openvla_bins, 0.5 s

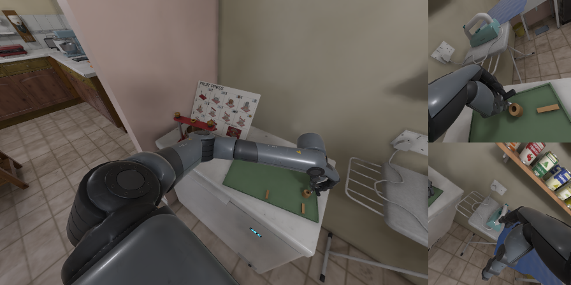R 585 199 123, 0 73 69, 67 -51 54, 96, tips 17 -13 122, 29 106 123, 6 107 125, -18 107 121. L 409 176 569, 0 73 68, -99 -10 10, 10, tips 16 -33 123, 25 -59 125, 6 -60 124, -13 -40 62. Base. Head 42 43. Camera 594, 0 -73 -69

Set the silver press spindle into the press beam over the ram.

128 128 128 128 128 128 255 128 128 128 128 128 128 128 128 128 128 128 128 127 110 112 128 128 128 0 128 128 128 128 128 128 128 128 128 128 127 124 128 128 128 128 128
